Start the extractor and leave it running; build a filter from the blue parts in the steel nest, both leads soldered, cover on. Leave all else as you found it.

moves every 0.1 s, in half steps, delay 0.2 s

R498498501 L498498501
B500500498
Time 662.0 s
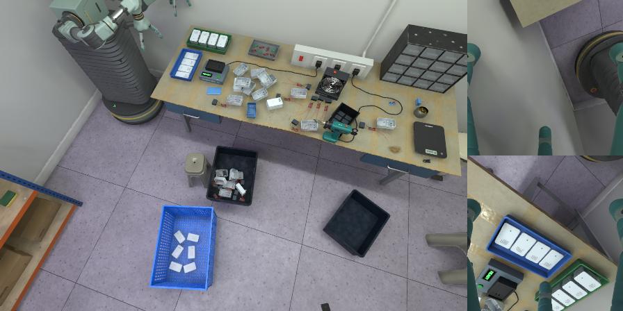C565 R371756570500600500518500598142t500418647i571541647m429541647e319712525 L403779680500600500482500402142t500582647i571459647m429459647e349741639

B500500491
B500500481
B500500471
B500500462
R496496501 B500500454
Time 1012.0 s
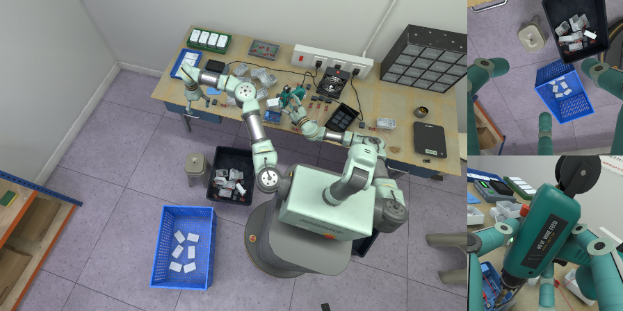C565 R575767459455503589589510544055t500460648i526517654m472521648e661748373 L454757445500600500600500498088t500552647i545474647m455474647e517699412

hold
hold
hold
R501500497
hold
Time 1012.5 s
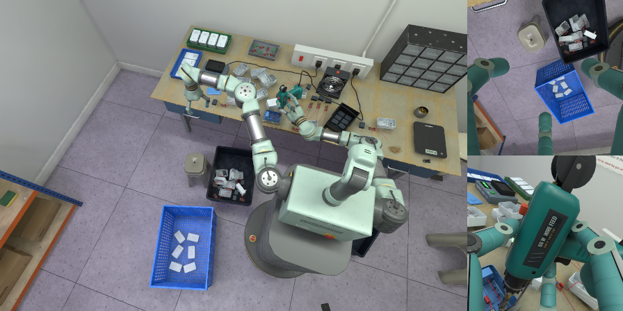C565 R572767460455503589589509544055t500461648i529516655m474522647e659748374 L454757445500600500600500498088t500552647i545474647m455474647e517699412

hold
hold
hold
hold
hold
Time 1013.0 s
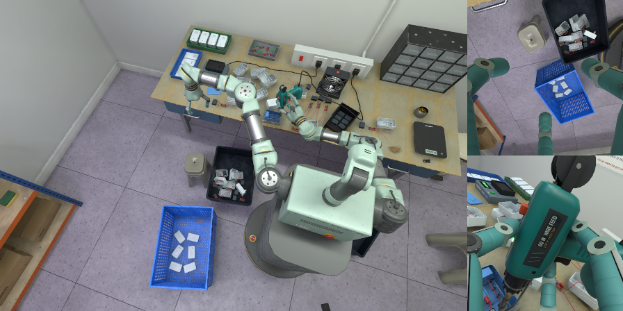C565 R572767460455503589589509544055t500461648i529516655m474522647e659748374 L454757445500600500600500498088t500552647i545474647m455474647e517699412

hold
hold
hold
R502492495
R502486495
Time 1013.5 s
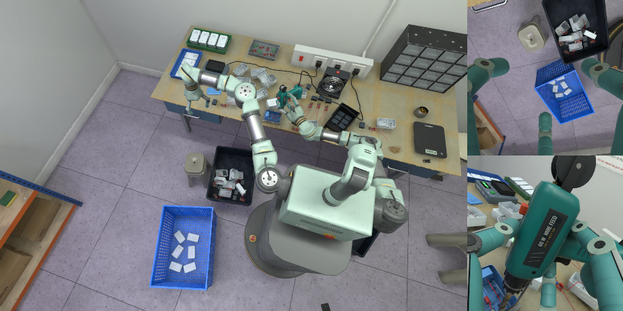C565 R572767460455503589589509544055t500461648i529516655m474522647e659748374 L454757445500600500600500498088t500552647i545474647m455474647e517699412

R503478497
R501474497
hold
R500484496
hold
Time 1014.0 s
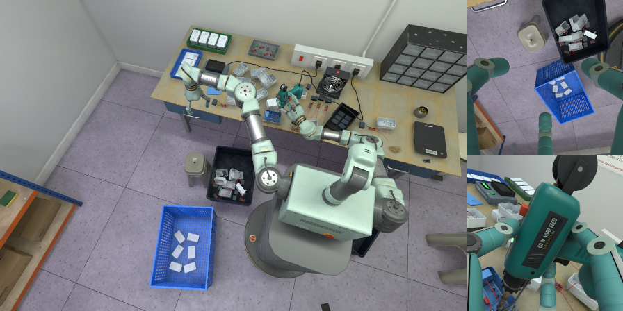C565 R572765460455504589589509544055t500461648i527517655m473521648e660746374 L454757445500600500600500498088t500552647i545474647m455474647e517699412

hold
hold
hold
hold
hold
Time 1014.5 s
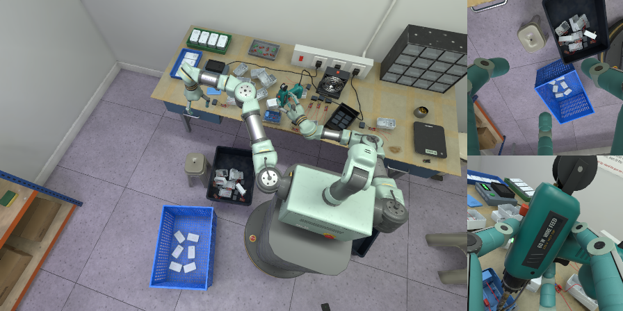C565 R572764460455504589589509544055t500461648i527517655m473521648e660746374 L454757445500600500600500498088t500552647i545474647m455474647e517699412

hold
hold
hold
R497496499
R493498498
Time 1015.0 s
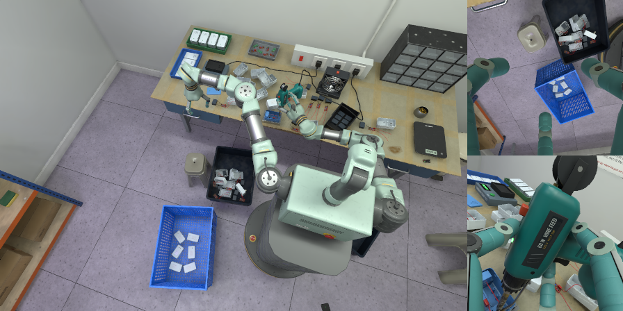C565 R572764460455503589589509544055t500461648i527517655m473521648e660746374 L454757445500600500600500498088t500552647i545474647m455474647e517699412

R487500500
R485504499
R489508500
R495512498
R499512496
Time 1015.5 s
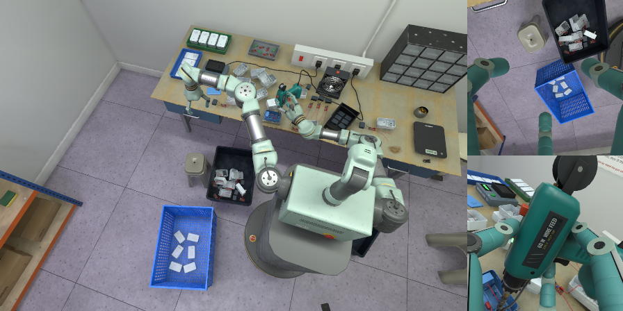C565 R570766460455504589589509544055t500461648i527517655m473521648e657747375 L454757445500600500600500498088t500552647i545474647m455474647e517699412

R500510496
R501506497
hold
hold
hold
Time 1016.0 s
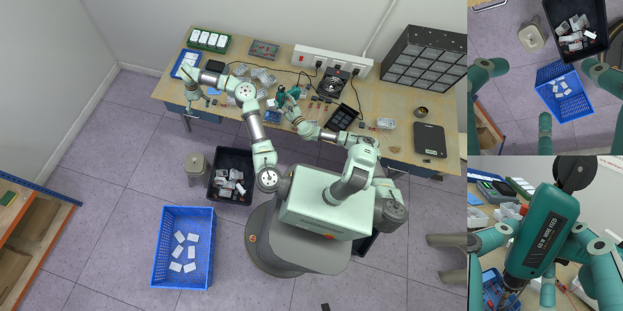C565 R570768461455503589589509544055t500461648i527517655m473521648e656749374 L454757445500600500600500498088t500552647i545474647m455474647e517699412

hold
R500494496
hold
hold
hold
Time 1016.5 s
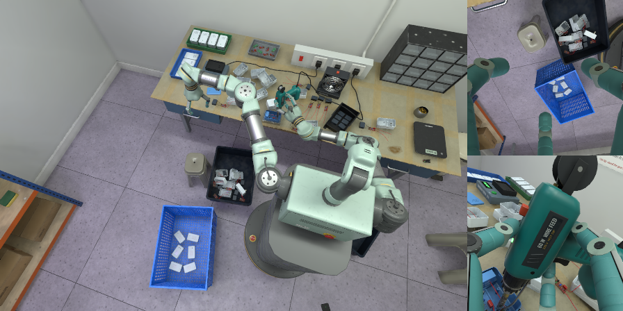C565 R570768461455504589589509544055t500461648i527517655m473521648e656749374 L454757445500600500600500498088t500552647i545474647m455474647e517699412

hold
R501496497
R501498497
R500500496
R500502496
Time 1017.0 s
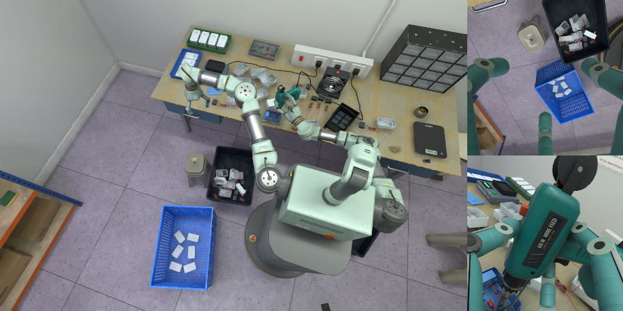C565 R570768461455503589589509544055t500461648i527517655m473521648e656749374 L454757445500600500600500498088t500552647i545474647m455474647e517699412

R500502496
R500502496
hold
R501500497
hold
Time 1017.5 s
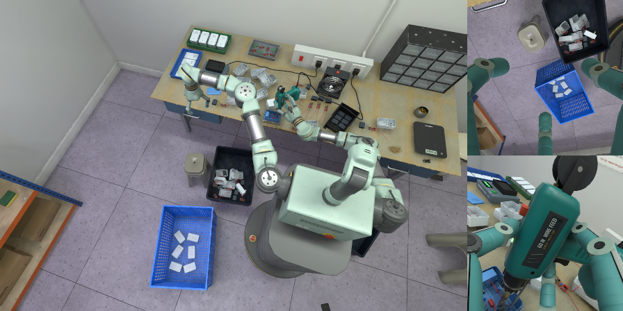C565 R570770460455503589589509544055t500461648i527517655m473521648e656750374 L454757445500600500600500498088t500552647i545474647m455474647e517699412

R503498497
hold
hold
hold
R501498497
